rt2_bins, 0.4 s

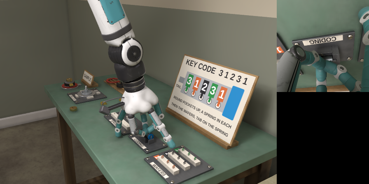R 612 -122 35, 23 -8 -97, 93 32 20, 0, tips 0 -5 133, 89 -29 145, 5 4 134, -6 4 134, -100 -33 140. Base. Camera 173 -657 426, 57 74 -36, 80 -61 0

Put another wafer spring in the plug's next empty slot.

0 128 128 128 128 128 128 255 128 118 138 139 125 122 134 138 138 122 136 138 124 127 125 128 128 128
